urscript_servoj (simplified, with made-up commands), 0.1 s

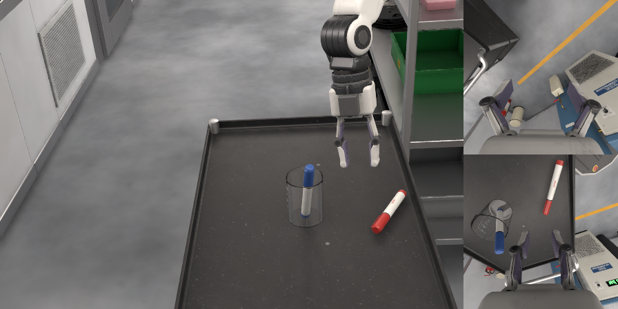R joints 147 31 106 -20 -38 -32, 529 -368 997, 9 22 -97, -50 86 15, 41. L joints 134 0 51 0 -83 0, 680 247 1177, 0 0 -100, 0 100 0, 96. Torso joints 653. Camera 1316 248 1613, -54 -67 -51, -74 66 -8
right: servoj([2.5674, 0.5428, 1.8416, -0.3440, -0.6604, -0.5586])
right: rq_move(147)
left: servoj([2.3385, 0.0000, 0.8819, -0.0006, -1.4544, 0.0006])
left: rq_move(0)
set_torso([0.653])

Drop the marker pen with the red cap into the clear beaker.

right: servoj([2.4968, 0.4040, 1.8164, -0.3073, -0.7137, -0.4475])
left: servoj([2.3384, -0.0003, 0.8813, 0.0003, -1.4553, 0.0006])
